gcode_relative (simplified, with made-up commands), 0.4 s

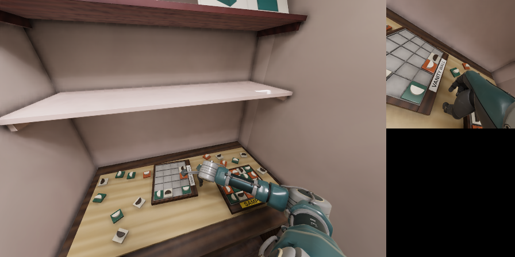R 489 -377 80, 3 1 -100, 83 -56 1, 17, tips 15 25 124, 15 69 126, 7 44 70, -10 41 62, -22 40 57. Base. Camera 125 -60 691, 70 -52 -49, -60 -80 0

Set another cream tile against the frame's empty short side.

G91 G1 X-31.6 Y-83.8 Z-1.5 A-0.1 B0.1 C-12.3 S17.1
M100 (middle) 0.1 0.0 2.4
M100 (ring) 0.1 0.0 2.3
M100 (little) -0.3 -0.2 1.3
